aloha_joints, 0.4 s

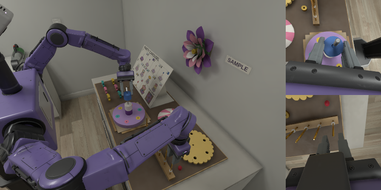R joints 135 59 41 82 -36 -102 48, 536 -436 169, 0 0 -100, -6 -100 0, 24. L joints 141 -11 9 81 74 -85 88, 520 -13 197, -22 -66 -72, -95 32 0, 41. Torso joints 742. Camera 280 -686 755, 35 70 -63, 89 -45 -1
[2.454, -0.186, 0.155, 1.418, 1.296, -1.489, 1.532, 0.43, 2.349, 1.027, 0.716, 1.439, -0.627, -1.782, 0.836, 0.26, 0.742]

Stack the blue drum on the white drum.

[2.374, -0.168, 0.178, 1.438, 1.234, -1.372, 1.435, 0.02, 2.350, 1.028, 0.716, 1.439, -0.626, -1.783, 0.836, 0.26, 0.742]
